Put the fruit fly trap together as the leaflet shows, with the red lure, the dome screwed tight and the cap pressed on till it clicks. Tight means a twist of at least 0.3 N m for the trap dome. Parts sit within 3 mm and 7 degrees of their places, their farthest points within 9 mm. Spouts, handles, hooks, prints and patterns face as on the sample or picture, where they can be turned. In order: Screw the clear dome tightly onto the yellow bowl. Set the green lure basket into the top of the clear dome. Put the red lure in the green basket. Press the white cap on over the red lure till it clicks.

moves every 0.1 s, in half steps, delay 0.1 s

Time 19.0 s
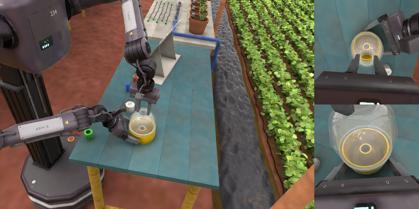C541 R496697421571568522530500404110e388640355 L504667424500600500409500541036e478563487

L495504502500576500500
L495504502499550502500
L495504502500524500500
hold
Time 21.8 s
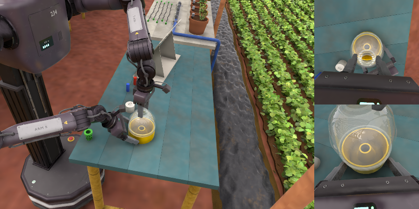C541 R495697421570568522530500405110e388640354 L503666424500600500474500404049e482574491

L498500504500400500500e499502497
L498498504500416500500e498498495
L497498501500438500500
L497498501500466500500
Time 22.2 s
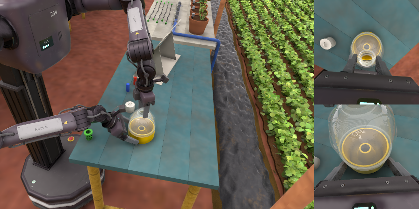C541 R495697421570568522530500405110e388640354 L503667424500600500544500410049e482573491

hold
hold
L498498504498500499479
hold
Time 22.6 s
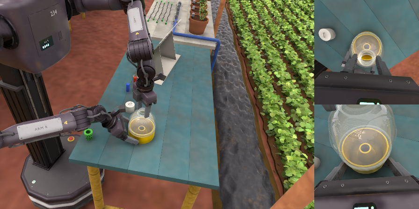C541 R495697421570568522530500405110e388640354 L503667424500600500557500418049e482574491

L499498502
hold
hold
hold
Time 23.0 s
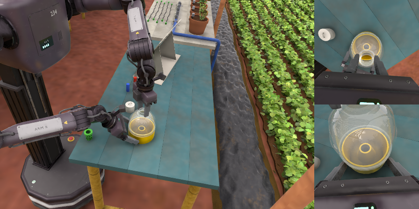C541 R495697421570568522530500405110e388640354 L503667424500600500557500418037e483574492

L497500503
L497508503
L498514504
R503498503 L498520504
R507500503 L498526504500504500500
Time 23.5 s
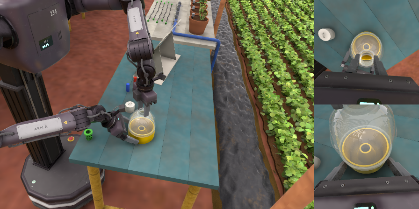C541 R495697421571567522530500405110e388640354 L503667424500600500557500418036e483574492

R511500505 L498526504500522500500
R511500505 L498526504500546500500e496498489
L497526503500570500500e493490486
L497526503500588500500
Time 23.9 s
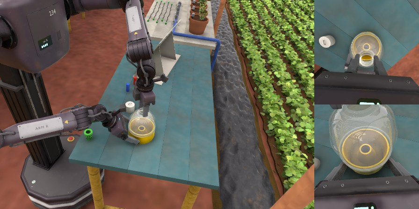C541 R496697421571568521529499404110e389640355 L503667424500600500542500409036e482573491

L497526503500596500500
L497526503500598500500
L497526503500598500500
L498526504500596500500
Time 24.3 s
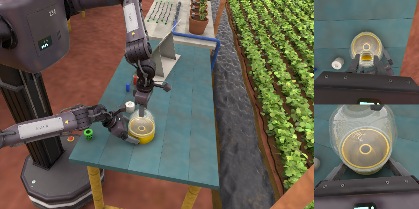C541 R496697421570568521529499404110e389641355 L503667423500600500466500406036e480568489

L498524504500596500500
L498524506501598498500e498500490
L498524506501598498500e502510494
L498524506500596500500e502512494
